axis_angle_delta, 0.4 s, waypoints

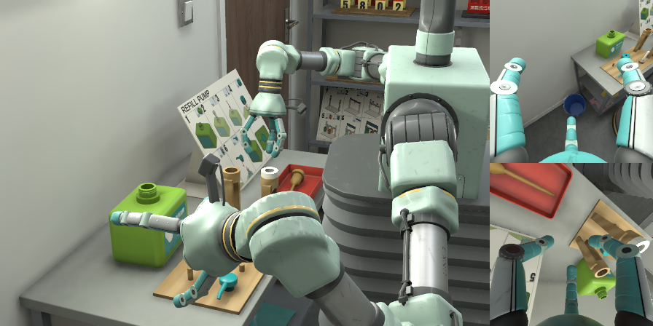R 400 -340 176, 4 28 -96, 14 95 28, 62, tips 0 -39 147, 34 19 147, -34 20 147. L 370 477 372, 73 -53 -42, -44 -84 31, 142, tips 0 82 147, 71 -41 147, -71 -41 147. Base. Camera 104 1199 813, 20 -90 -40, -98 -22 -1

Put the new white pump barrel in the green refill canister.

right position: -2.2 9.8 4.0; rotation: -0.46 -0.08 0.88 31.8; gripper: 6.3; thumb: 0.0 -0.1 0.0; index: 0.0 0.1 0.0; middle: 0.0 0.0 0.0
left position: 0.0 0.0 0.0; rotation: -0.95 -0.19 -0.23 0.1
base: 0.0 0.1 0.0
